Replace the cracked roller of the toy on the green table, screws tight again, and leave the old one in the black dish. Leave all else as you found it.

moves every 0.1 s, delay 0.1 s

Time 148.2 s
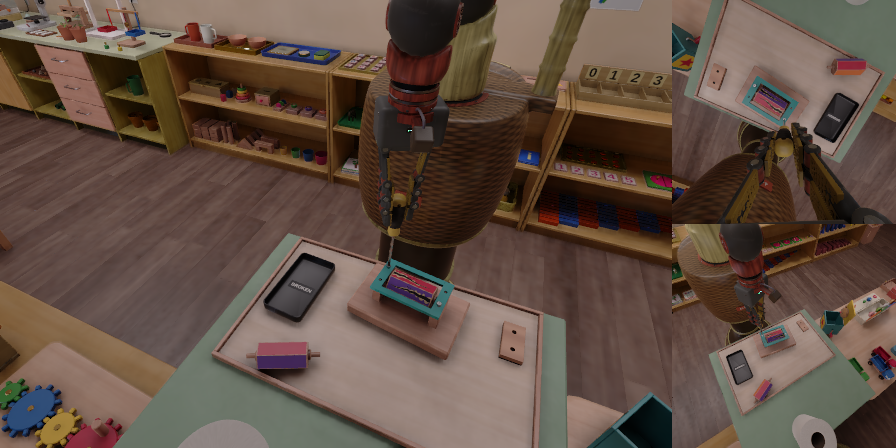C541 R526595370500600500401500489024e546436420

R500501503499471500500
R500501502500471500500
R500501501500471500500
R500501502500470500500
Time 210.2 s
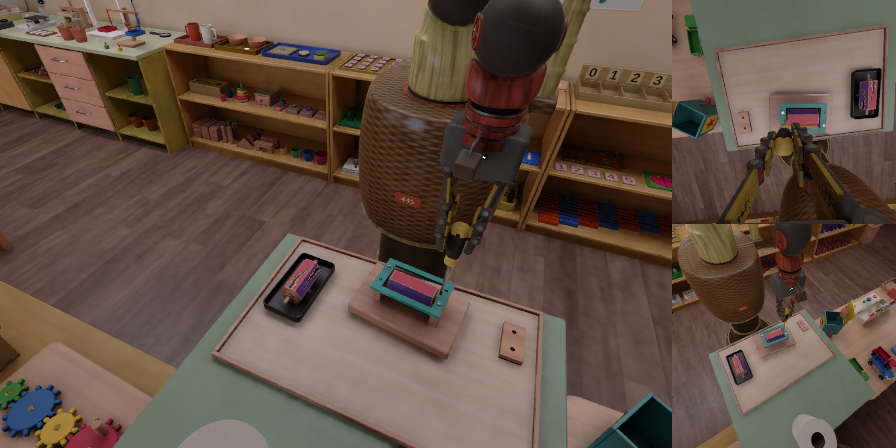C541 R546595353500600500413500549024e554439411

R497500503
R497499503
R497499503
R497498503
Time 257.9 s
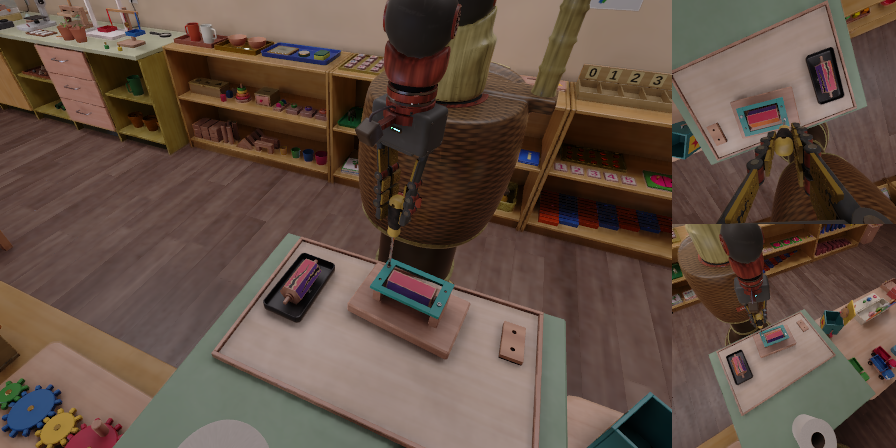C541 R526595370500600501429499570024e545436418

R500501503500521501500
R500501503500522501500
R500501503500527500500
R499501503500533500500
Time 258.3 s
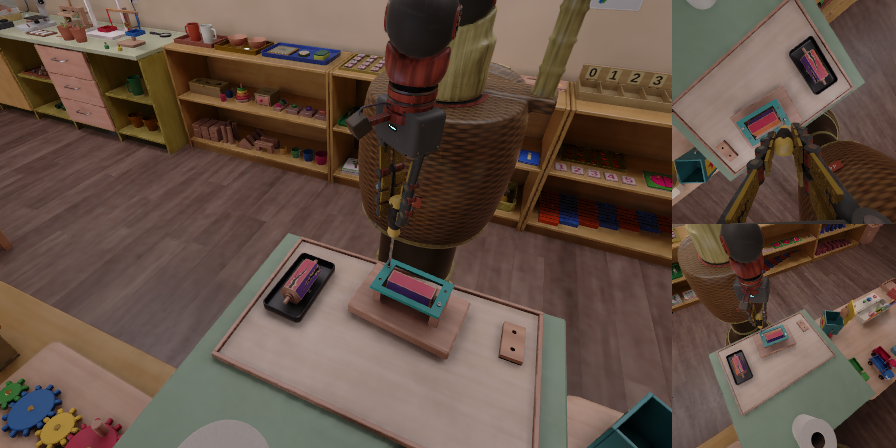C541 R526596370500600501454499589024e545436418

R500501503500544500500
R500501503500554500500
R500501503500559500500
R500501503500560500500
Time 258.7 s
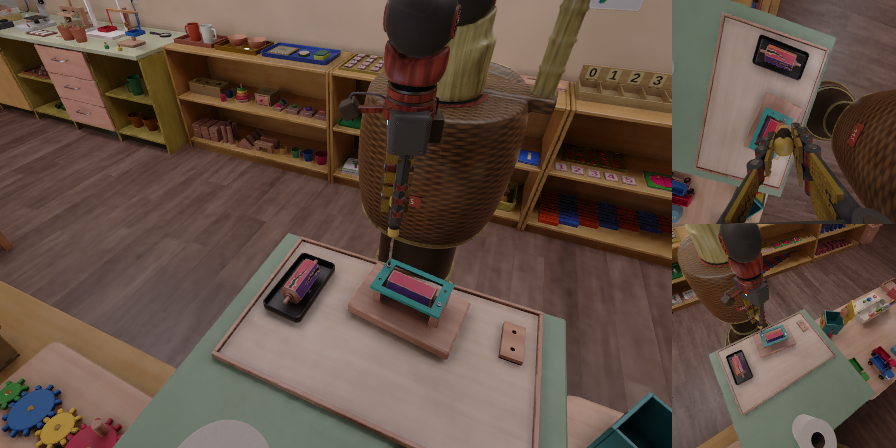C541 R526596371500600501519499598024e545436418

R501501503500560500500
R501501502500560500500
R501501502500561500500
R501501502499561500500
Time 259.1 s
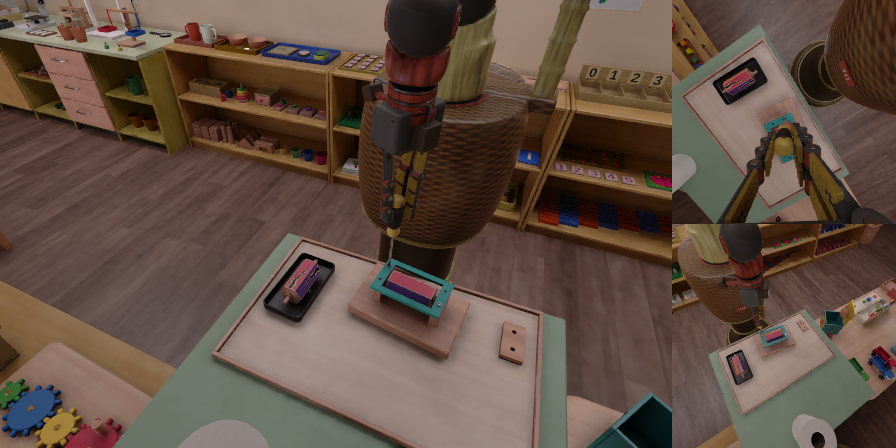C541 R526596371499600502587500550024e545436418

R502501502499560500500
R502501502499560500500
R501501501499560500500
R501501501499561500500
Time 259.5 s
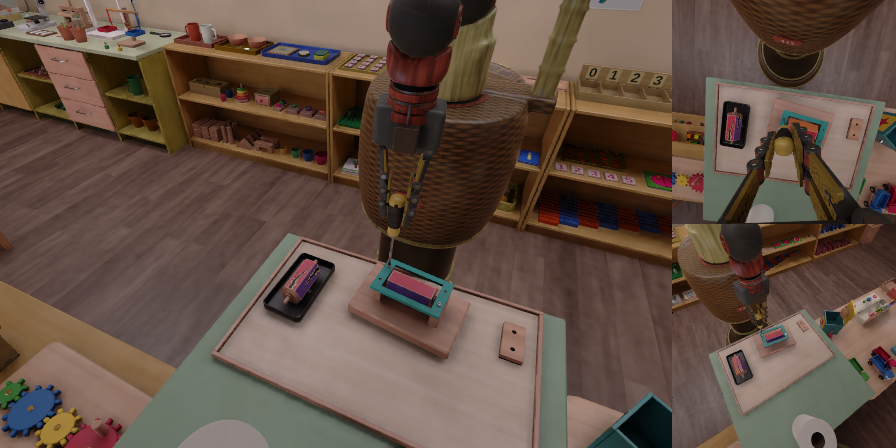C541 R526596371500600502594501466024e545436418

R501501500499561500500
R501501500499560501500
R501501500499560501500
R500501501498560501500
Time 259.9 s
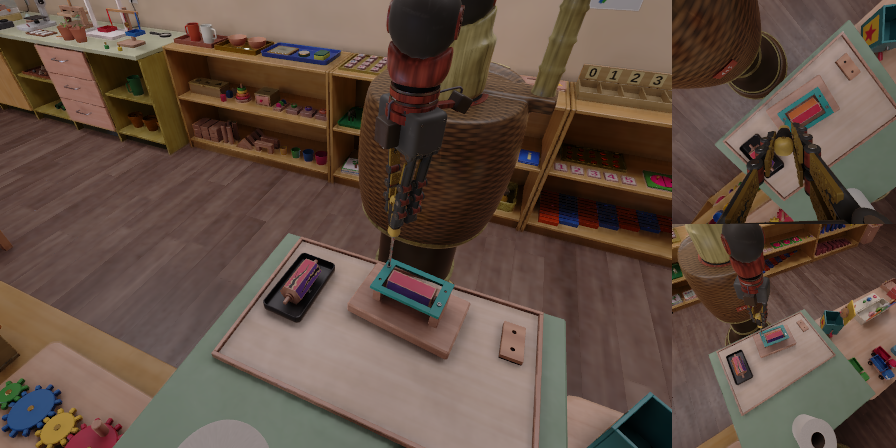C541 R527596371500600502535502406024e545436418

R500501501498561501500
R499501500499561501500
R499501500499560501500
R499501500499556501500
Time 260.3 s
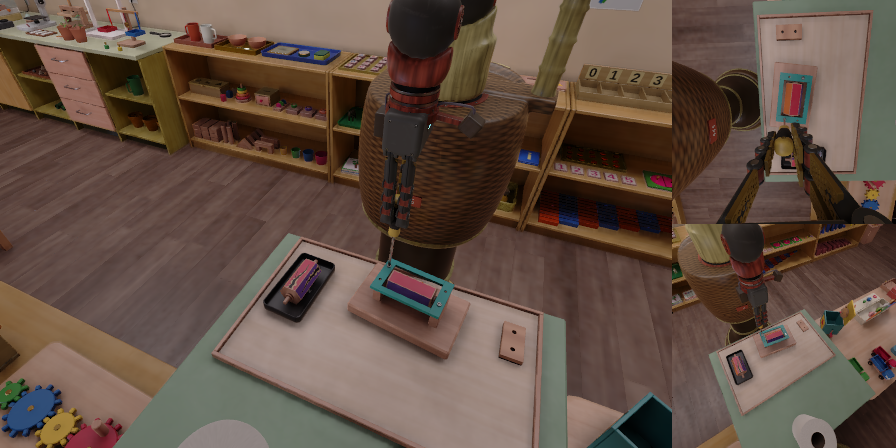C541 R527596371501600502451502413024e545436418

R499501501499537501500
hold
hold
hold
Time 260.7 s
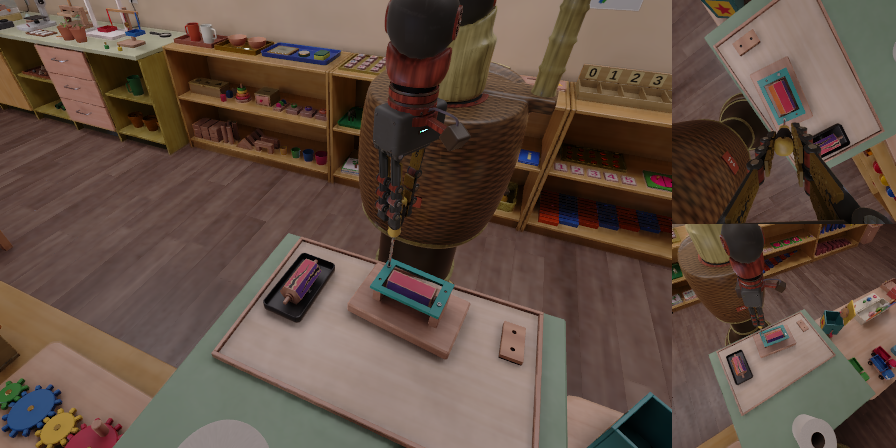C541 R527596370501600501419501441024e545436418

R500498501
R500495501499496501500
R500494502499475500500
R500495502499453499500
R500498503500441499500
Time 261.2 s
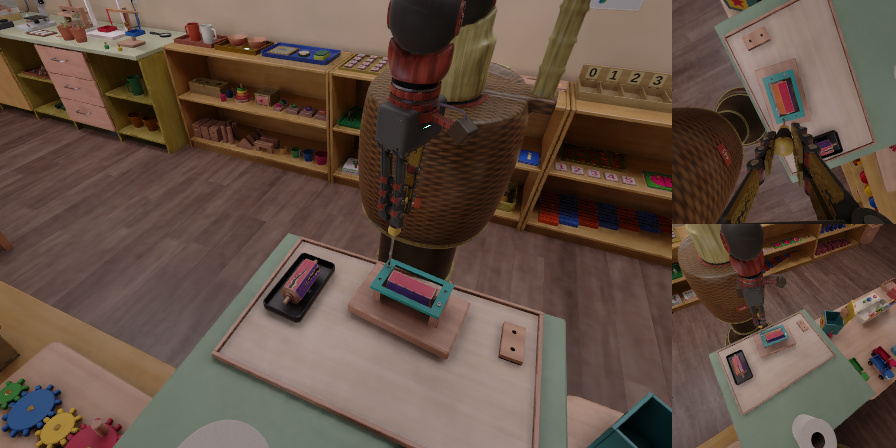C541 R527595370500600501435501424024e546435419

R499499502500439500500
R499499502500438500500
R499498503500438499500
R499498503500438499500
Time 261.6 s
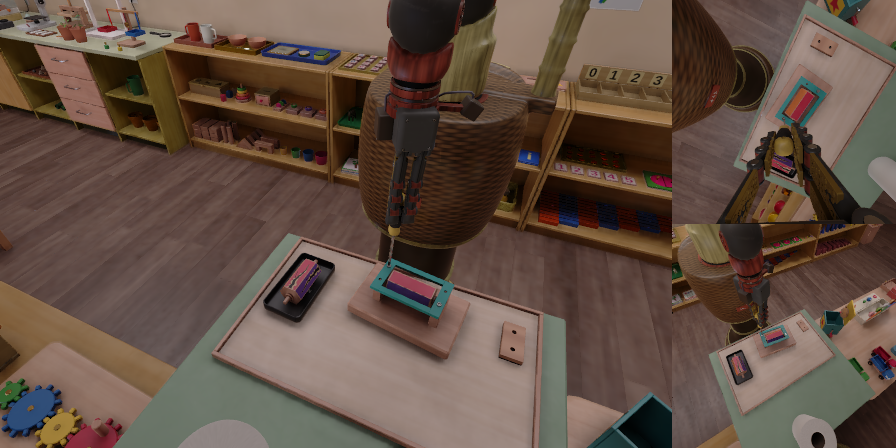C541 R527595371500600501518501402024e546435420

R499499502500439499500
R499499502500438500500
R499499501500438500500
R499498501500438500500
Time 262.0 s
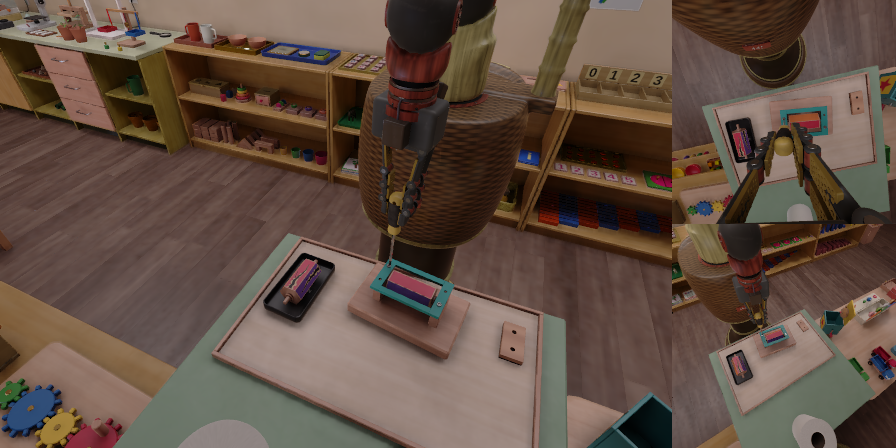C541 R526595371500600501588500453024e546435420

R498498501500438499500
R498498501500438499500
R498499501500438499500
R499499500499438500500
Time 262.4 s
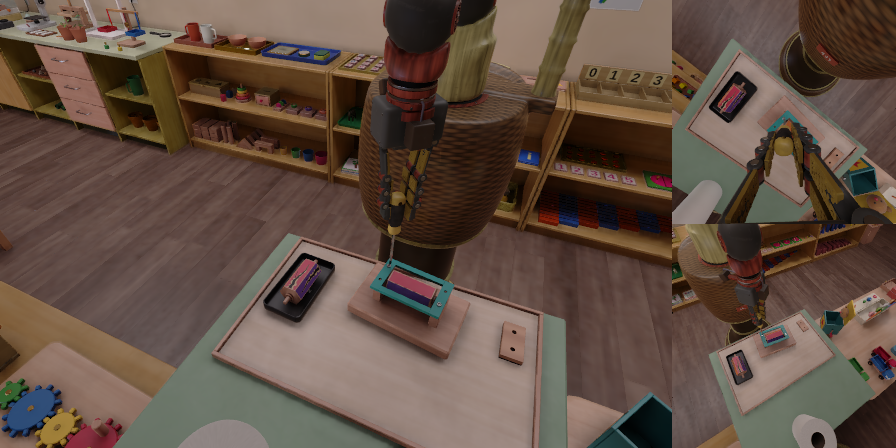C541 R526594371500600501592499539024e546435419

R499499500499438500500
R499498501500438500500
R499498500500438499500
R500498500500438499500
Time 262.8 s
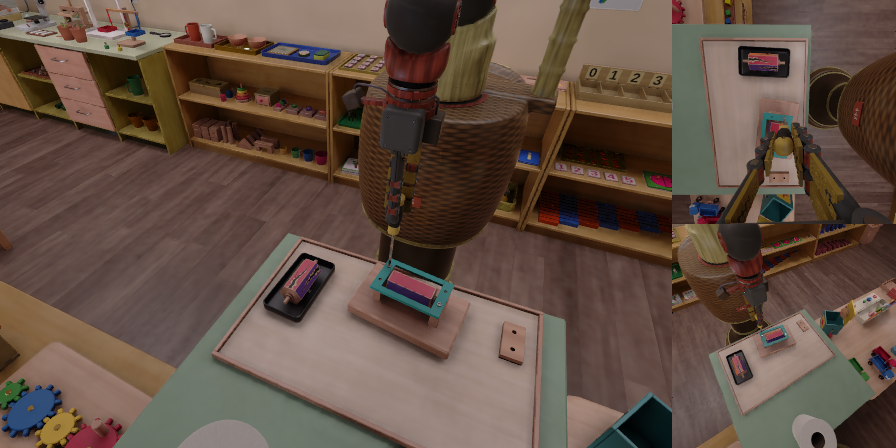C541 R526595371500600501526499596024e546435419

R500499500500438499500
R501499501500438499500
R501499501500443499500
R500499501499463500500
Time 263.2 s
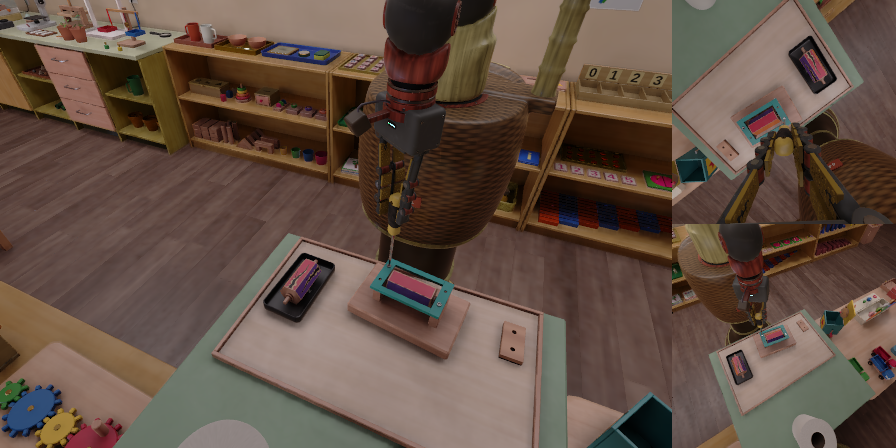C541 R526595370500600501441499581024e545435419

hold
hold
R500498501500500500500
R500499501
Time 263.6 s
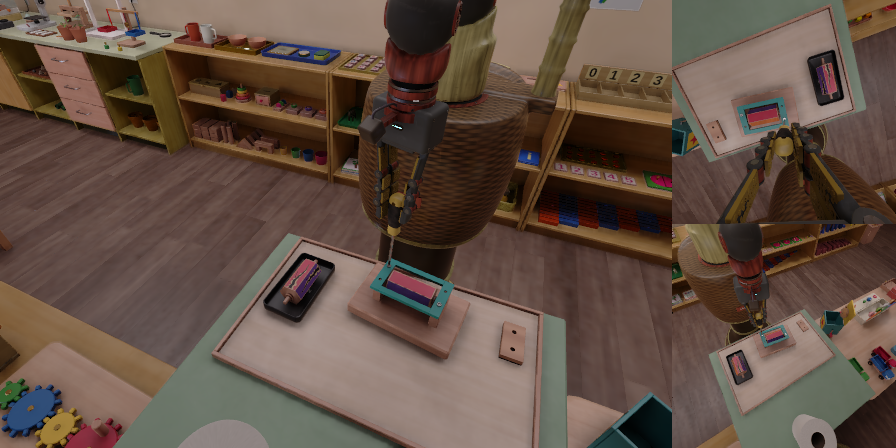C541 R526595370500600501425500566024e545435419

R499500501
R499501501500501500500
R499502501500504500500
R500503501500507500500
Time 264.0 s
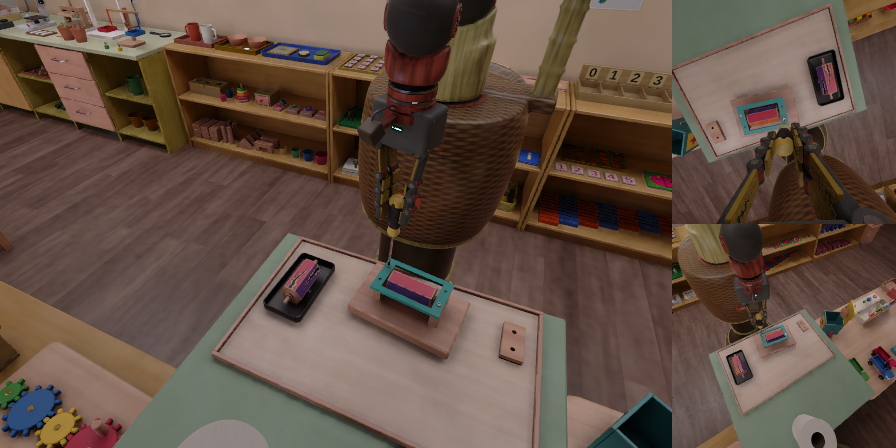C541 R526595370500600501426499567024e545435418

R499502501500513500500
R500502502500518500500
R500502503499521500500
R500501503499523501500
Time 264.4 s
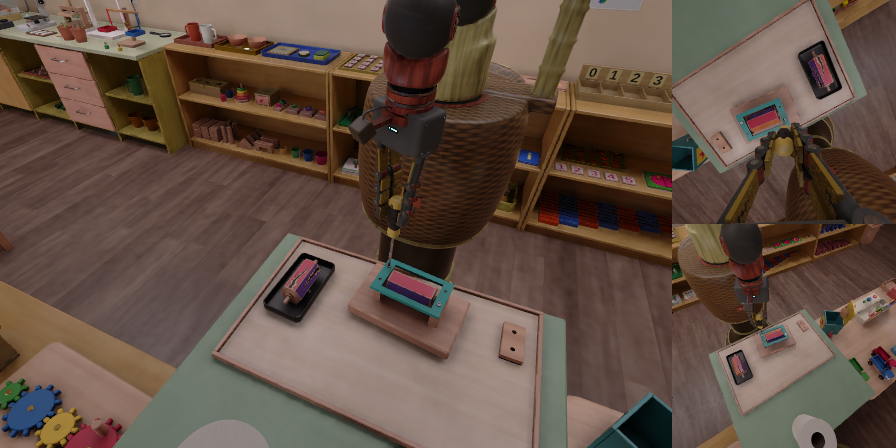C541 R526596370500600501441499581024e545436417

R500501503500527500500
R500501502500533500500
R500501502500544500500
R500501503500553500500
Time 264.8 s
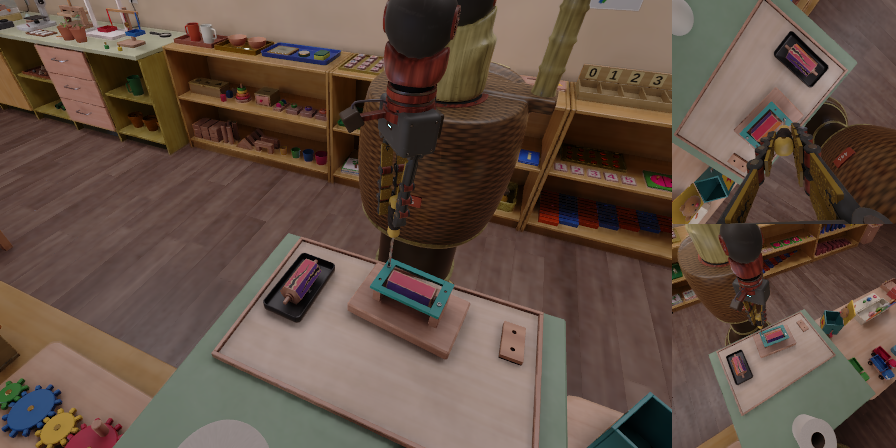C541 R526596370500600501480499598024e545436418

R500501503500558500500
R500501503500560500500
R501501503500561500500
R501501502499560500500
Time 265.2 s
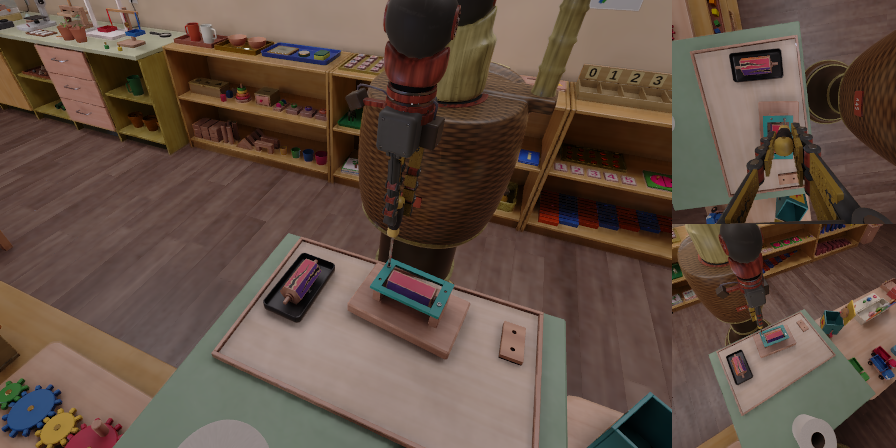C541 R526596371500600501559499581024e545436418

R501501502499560500500
R501501502499560500500
R501501501499560500500
R501501501499560500500
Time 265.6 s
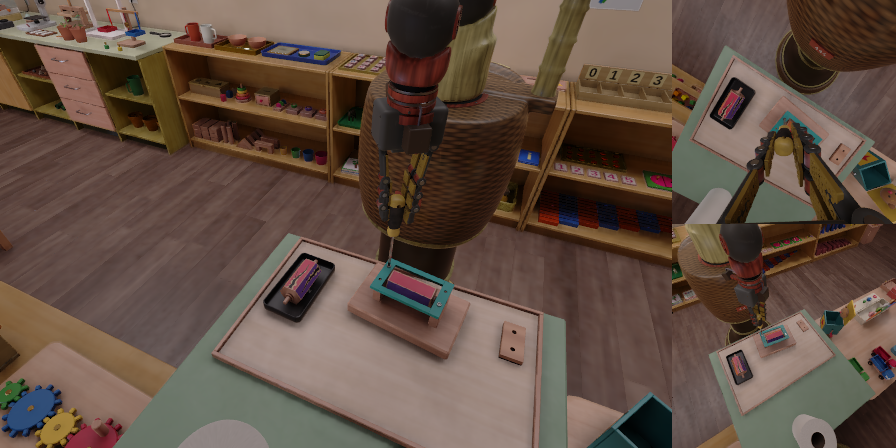C541 R526596371499600502600500508024e545436418

R501501501499561500500
R501501501499561500500
R501501501499560500500
R501501500499560501500
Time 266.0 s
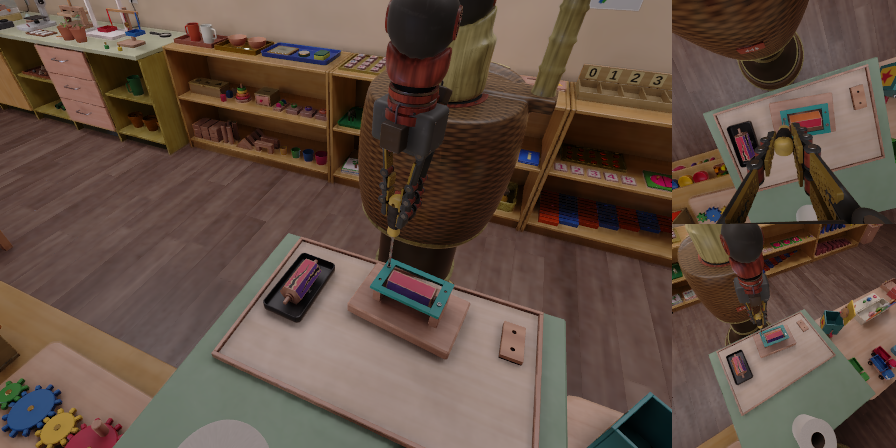C541 R526596371500600502570501429024e545436418

R501501500499560501500
R500501500499560501500
R499501501498560501500
R499501501498560501500
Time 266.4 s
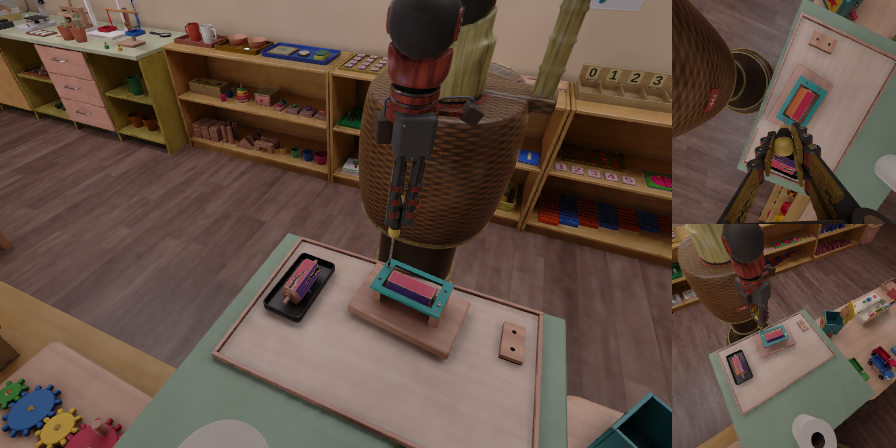C541 R527596371500600502492502400024e545436417

R499501500499560501500
R499501500500557501500
R500501501499537501500
hold
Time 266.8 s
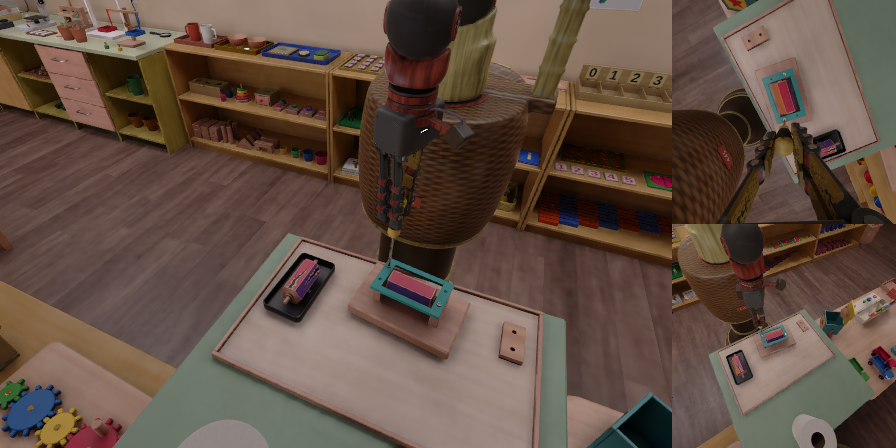C541 R526596370501600502422502438024e545436417

hold
R499501501
hold
R499498501
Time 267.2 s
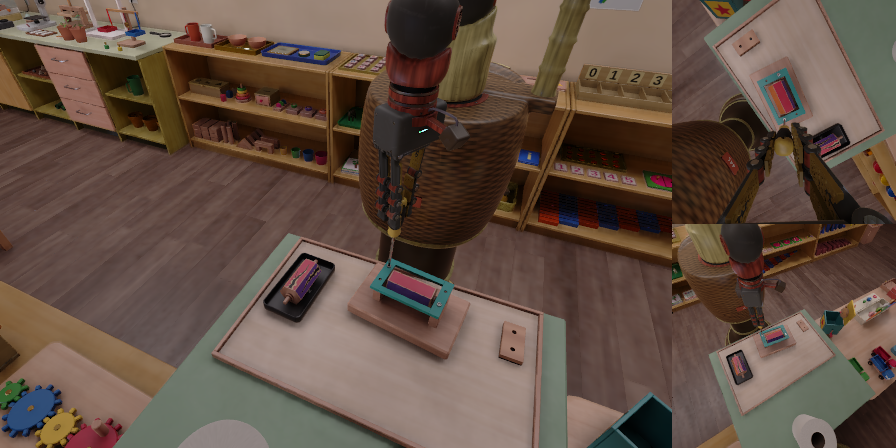C541 R527596370501600501419501442024e545436418

R500495501499496501500
R500494501499475501500
R500495502500453500500
R500498503500441499500
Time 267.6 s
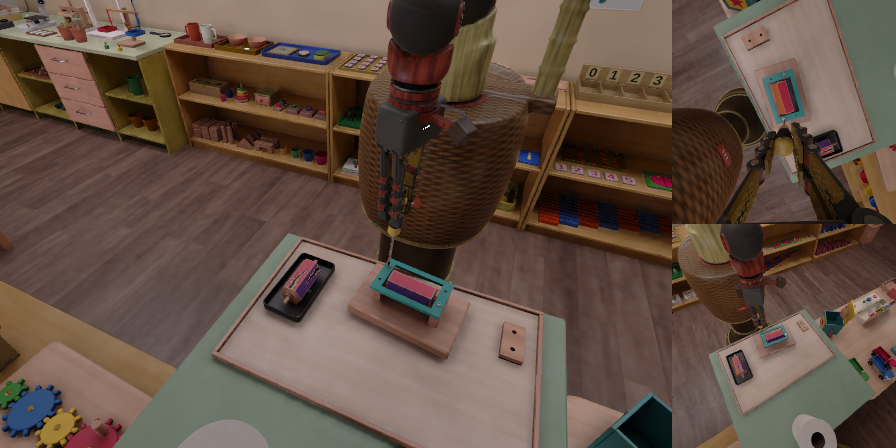C541 R527595370500600501435500424024e546435419

R499499502500439499500
R499499502500438499500
R499498502500438499500
R499498502500438500500
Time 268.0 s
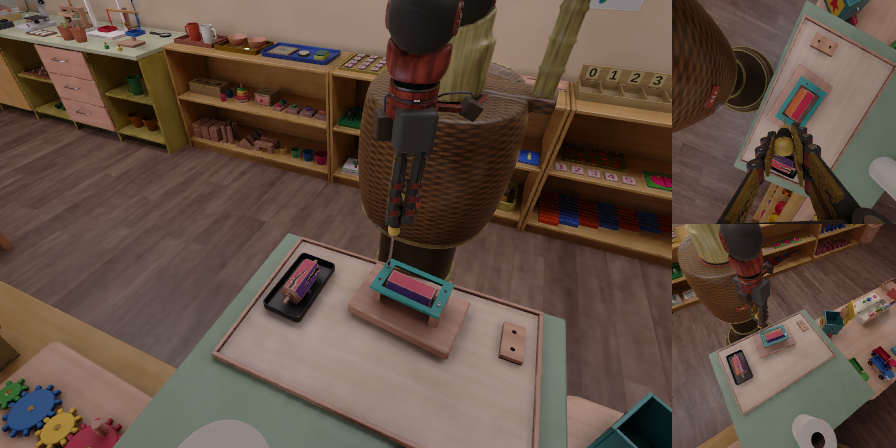C541 R527595371500600501518501402024e546435419

R499498502500439500500
R499499502500438499500
R499499502500438499500
R498499501500438499500
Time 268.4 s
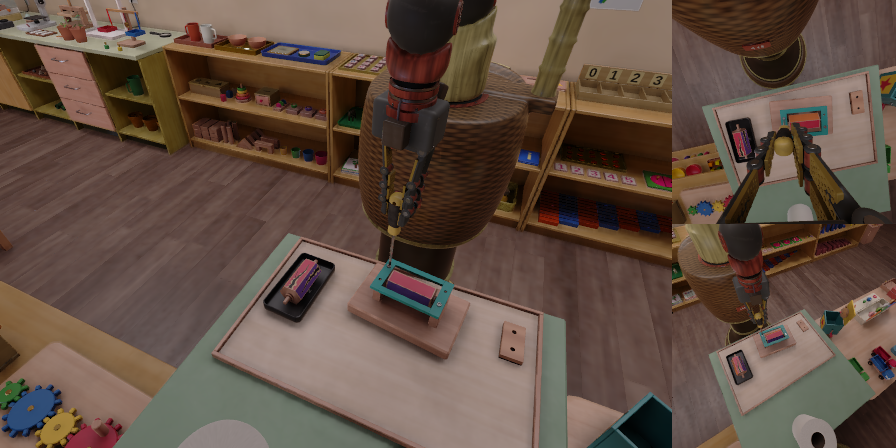C541 R526595371500600501588500452024e546435419

R499498501500438500500
R499498501499438500500
R499498501499438499500
R499499501500438499500
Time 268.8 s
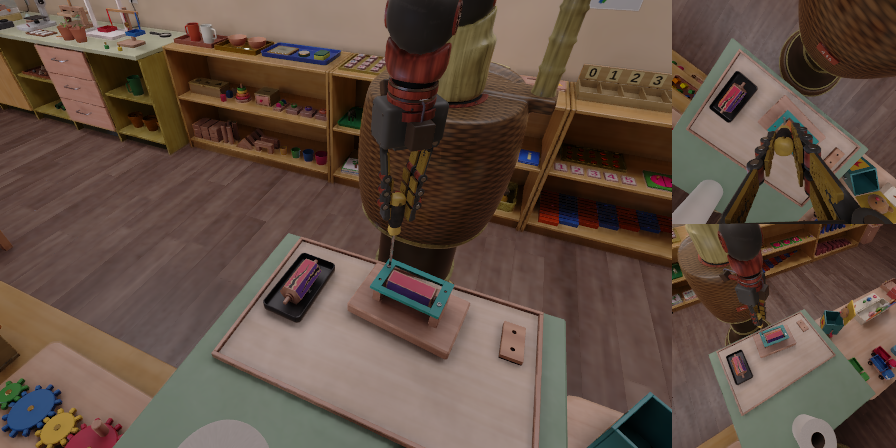C541 R526595371500600501592500539024e546435419

R499499500500438500500
R499499500500438500500e500502499
R499498500500438499500
R500498501500438499500
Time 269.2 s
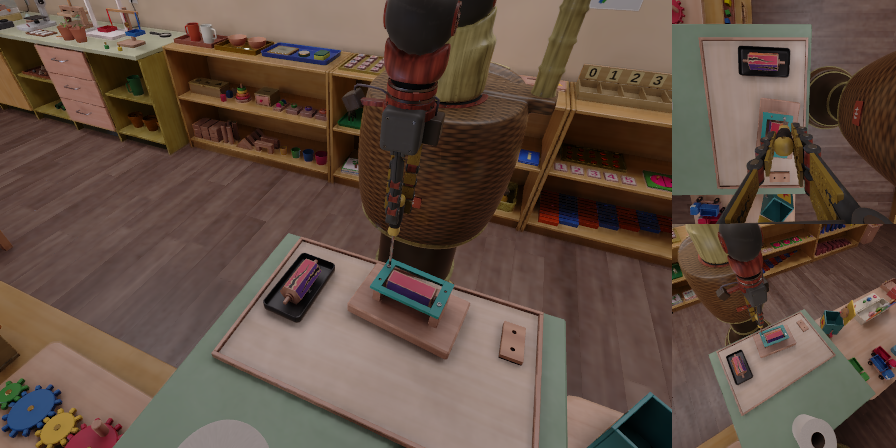C541 R526595371500600501527499596024e545435419

R500498500500438499500
R500500501499439500500
R500500500499443499500
R501499501500463499500
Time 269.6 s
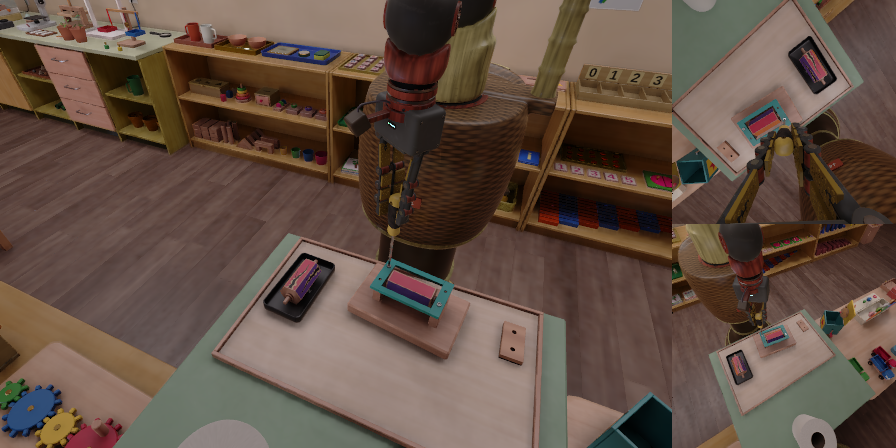C541 R526595370500600501442499582024e545435419

R500498501500485500500
hold
hold
R499500502
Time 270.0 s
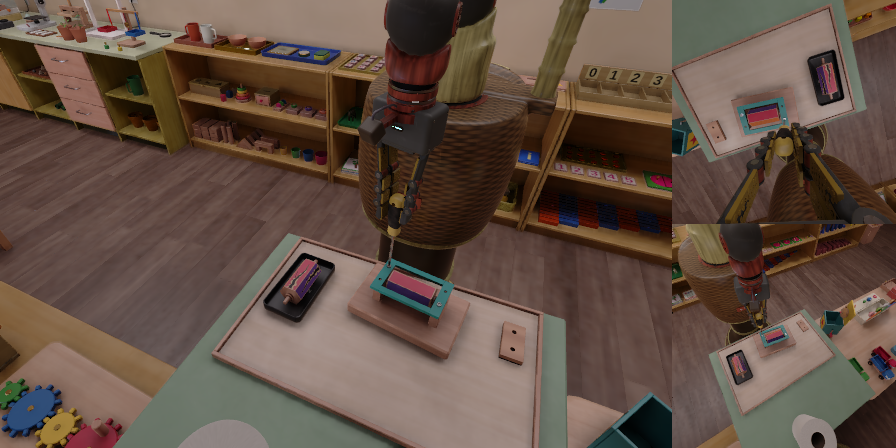C541 R526595370500600501425499566024e545435419

R499501501500501500500
R499503501500504500500
R500504501500507500500
R499503502500513500500
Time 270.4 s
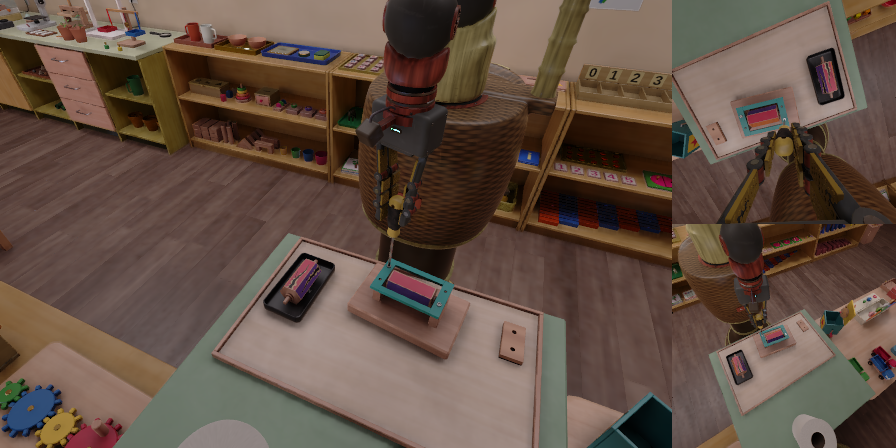C541 R526596370500600501428500569024e545436418

R500503503500518500500
R500503503500521501500
R500502503500523501500
R500502504500527500500
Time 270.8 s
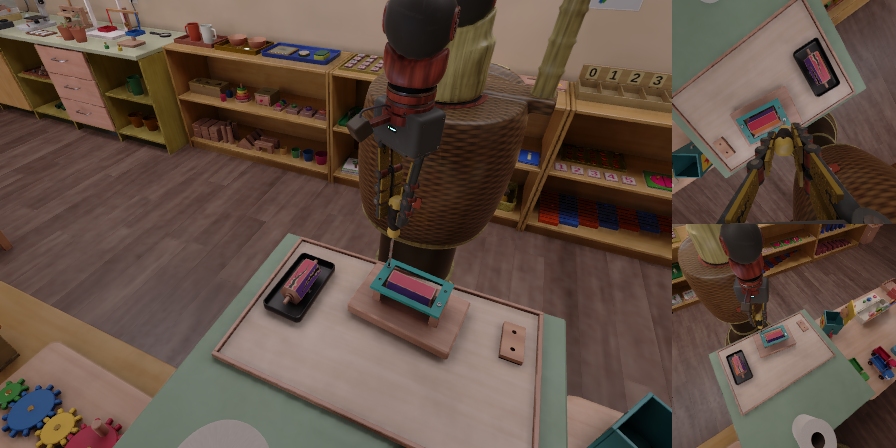C541 R526596370500600501448499585024e545436418

R500502504500533500500
R500502503500544500500
R500502503500554500500
R500502503500559500500
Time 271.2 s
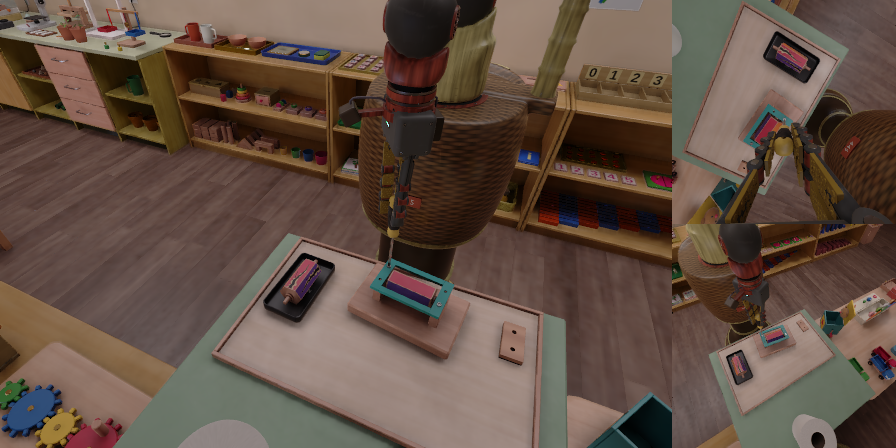C541 R526596371500600500500500600024e545436418

R500502503500560500500
R501502503500560500500
R501502503500560500500
R501502503500560500500
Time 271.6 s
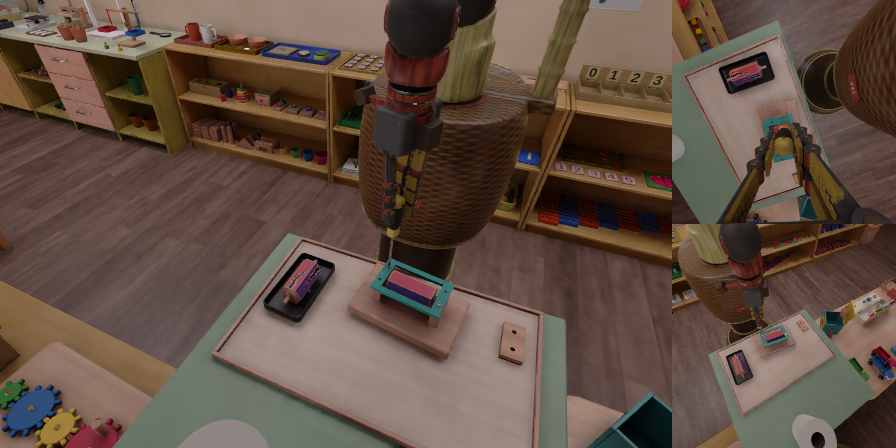C541 R526596371499600501575500566024e545436418

R501502502500560500500
R501502502500560500500
R501502502499560500500
R501502502499560500500
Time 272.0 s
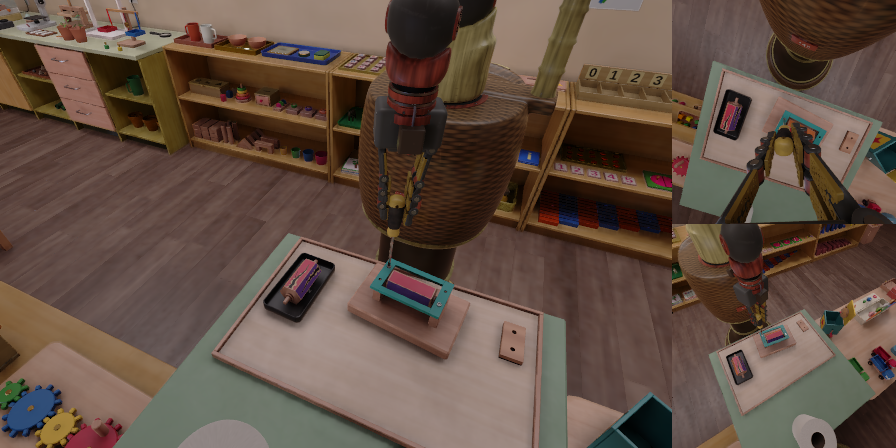C541 R526596371500600502599501486024e545436418

R501503501499560500500
R501503501499560500500
R501503501499561501500
R501503501499561501500
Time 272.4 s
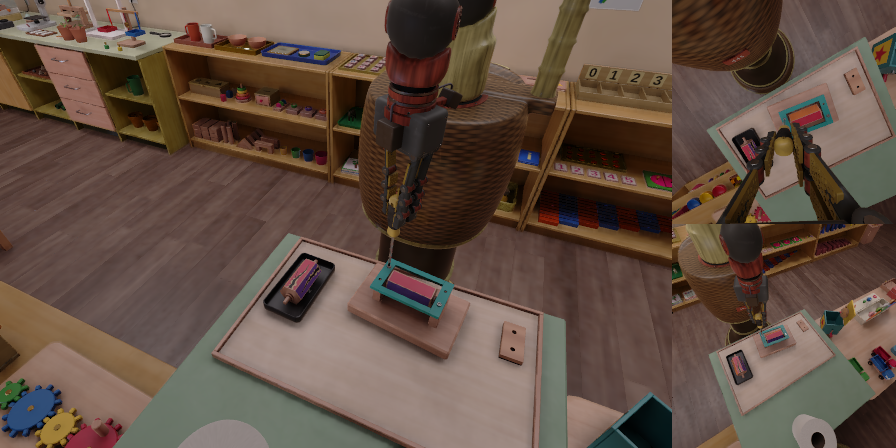C541 R526596371500600502553501415024e545436418

R500503500499560501500
R499503501499560501500
R499503501499560501500
R499503501499560501500
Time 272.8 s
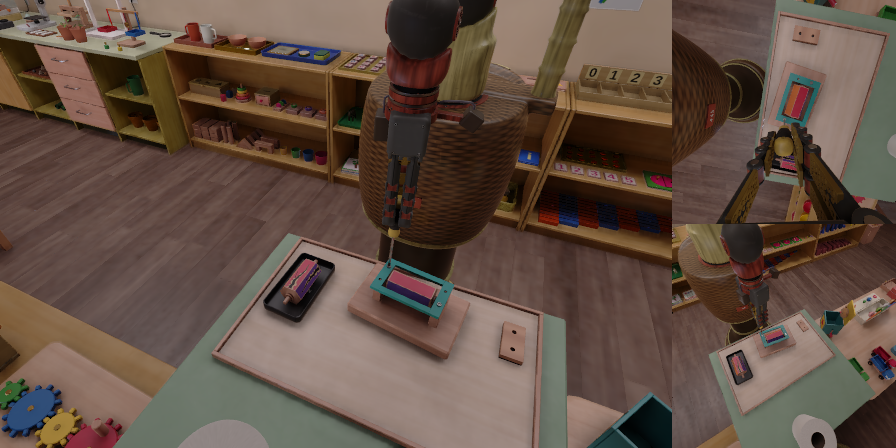C541 R527596371501600501470502405024e545436418

R499503501500556501500
R500503501500537501500
R500503502
hold
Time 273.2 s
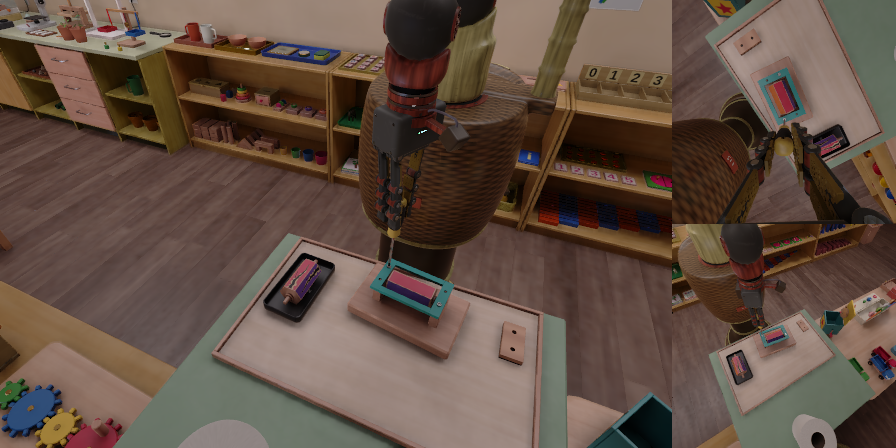C541 R527596370501600502419502442024e545436418

hold
R500498502
R500494502499496501500
R500493502499475500500
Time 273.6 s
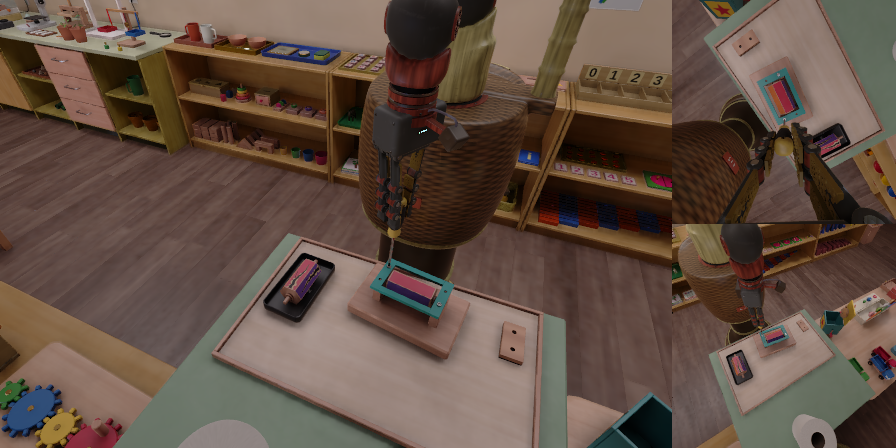C541 R527596370501600501419501441024e545436418

R500495502500453500500
R500498502500441500500
R499499502500439499500
R499499502500438499500
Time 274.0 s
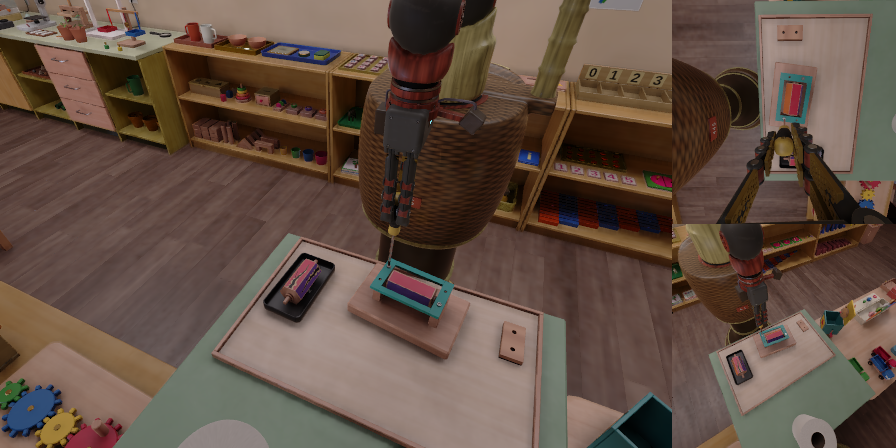C541 R527595371500600501473501404024e546435420

R499498502500438499500
R499498502500438500500
R499498502500439500500
R499499502500438499500
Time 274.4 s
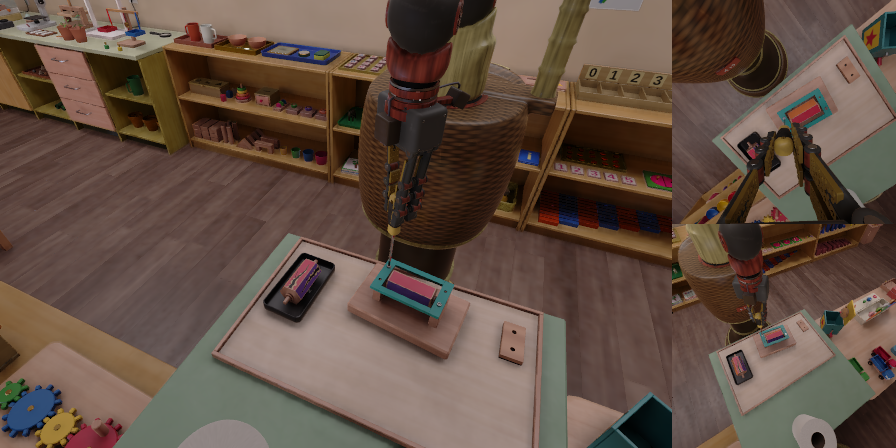C541 R526595371500600501558501419024e546435420

R499499502500438499500
R498499501500438499500
R498498501500438500500
R499498501500438500500
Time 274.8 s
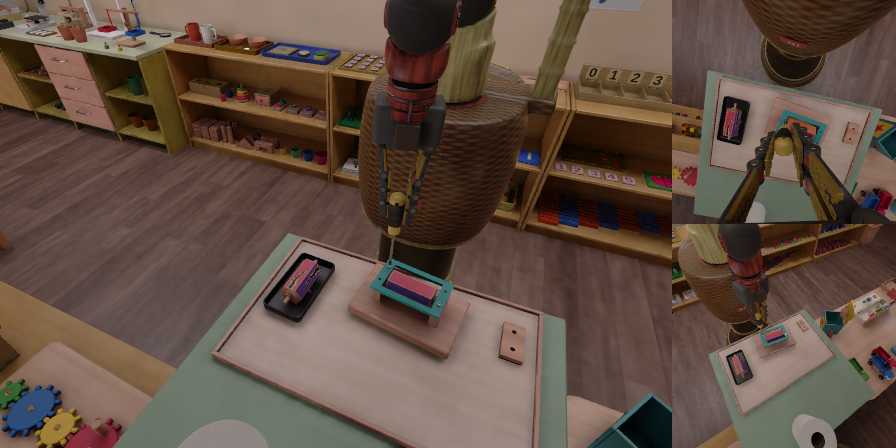C541 R526595371500600501600500495024e546435420

R499499501499438499500
R499499500500438499500
R499499500500438499500
R499498500500438500500
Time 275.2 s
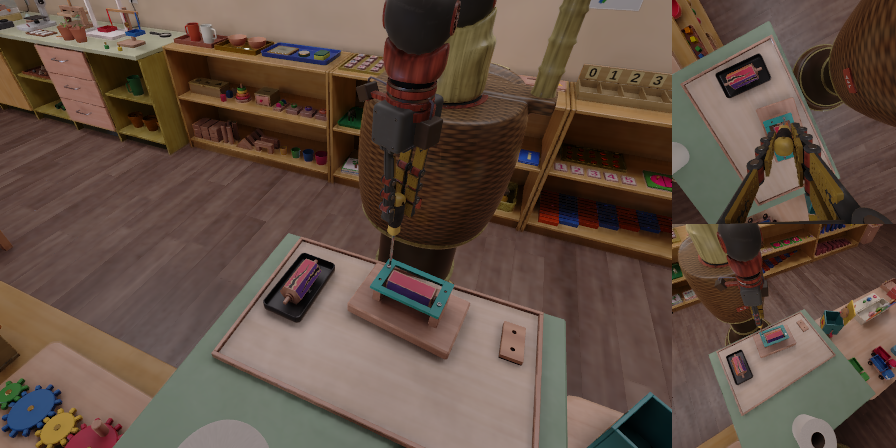C541 R526595371500600501566499575024e545435419

R499499501499438499500
R500499501499438499500
R500499501500438499500
R501499500500438500500
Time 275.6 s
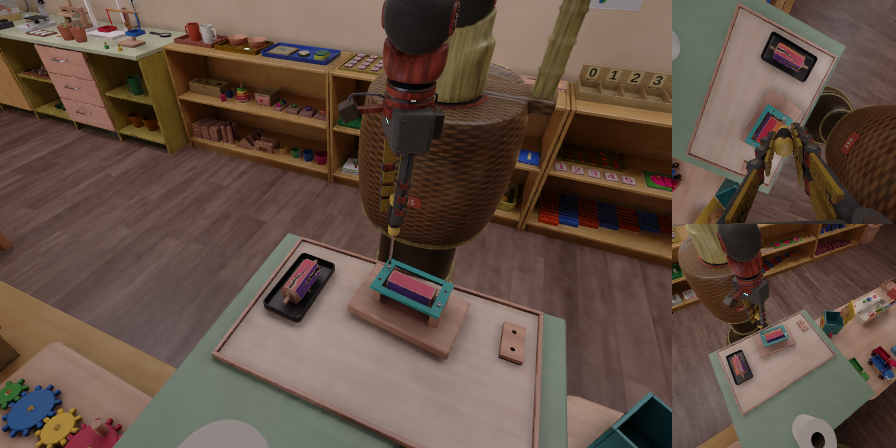C541 R526595371500600501482499598024e545435419

R501499500500443500500
R500499501500463500500
hold
hold
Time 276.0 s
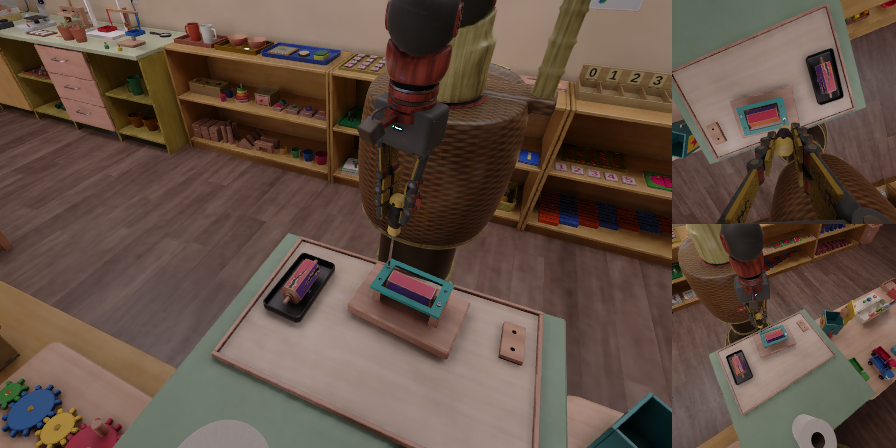C541 R526595370500600501425499567024e546435419

hold
R500500501
R500502501
R500503501500503500500
R500503502500507500500
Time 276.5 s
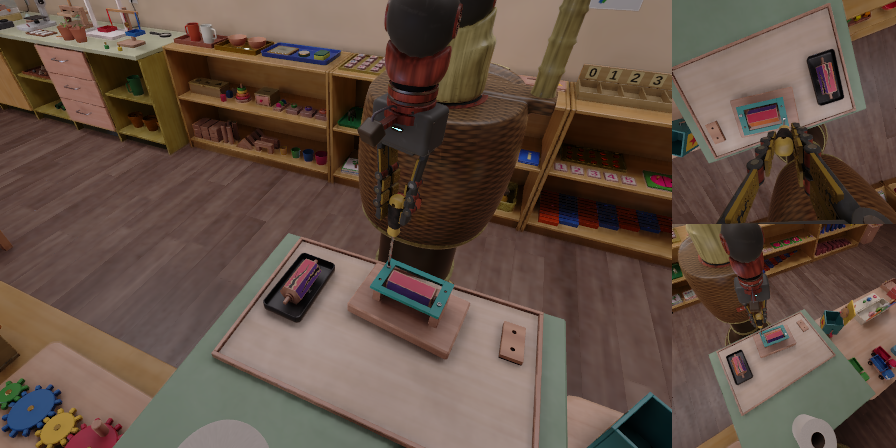C541 R526596370500600501426499567024e545436418

R500503503500513500500
R500503503500519500500
R500503503500521500500
R500502503500522500500
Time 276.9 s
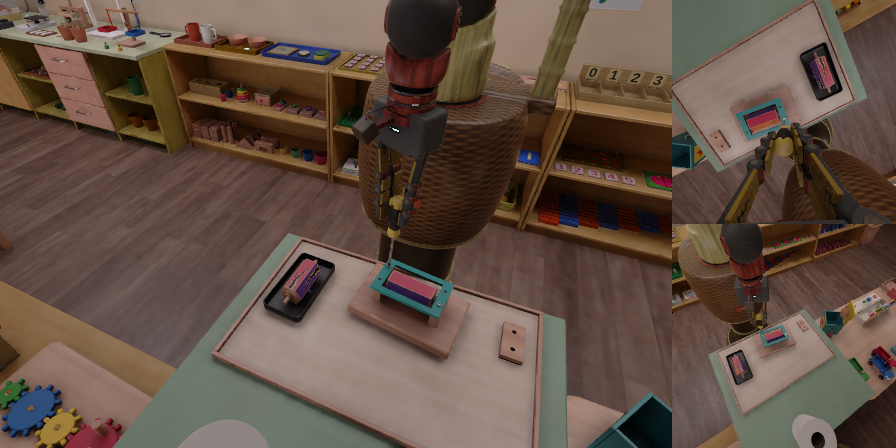C541 R526596370500600501438499579024e545436418

R500502503500527500500
R500502503500533500500
R500502503500544500500
R500502503500554499500
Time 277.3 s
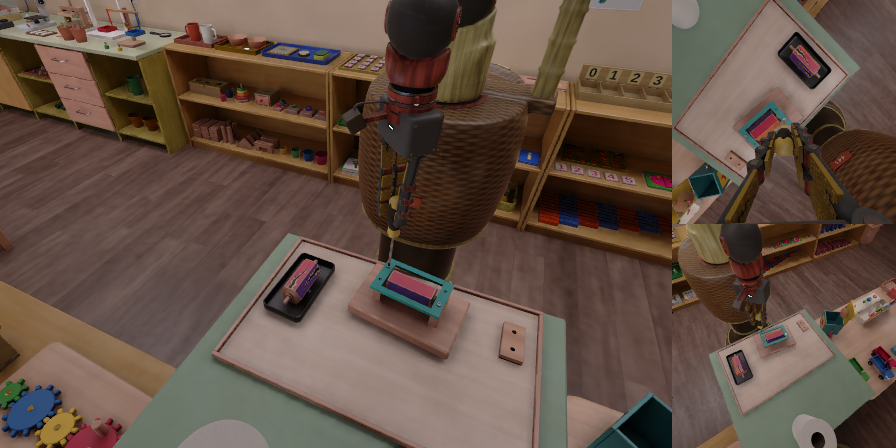C541 R526596370499600501472499596024e545436418

R500502503500559499500
R501502503500560500500
R501502503500560500500
R501502503500560499500
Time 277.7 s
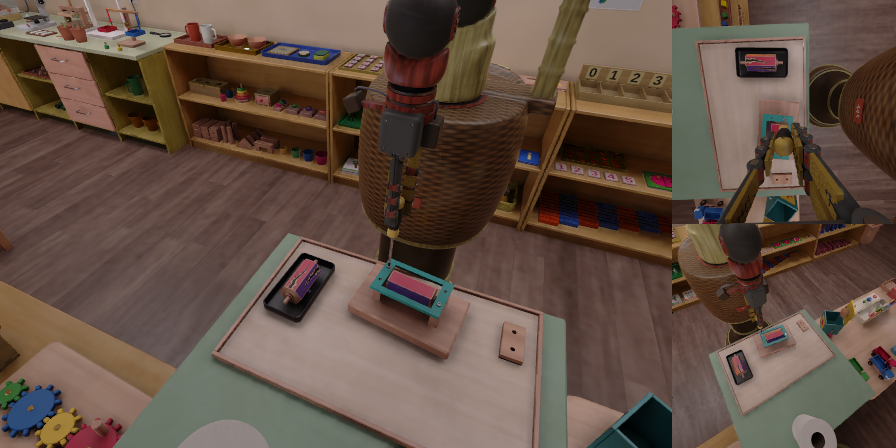C541 R526596371499600501550500586024e545436418

R501502502500560499500
R501502502500560500500
R502502502499560500500
R502502502499560500500
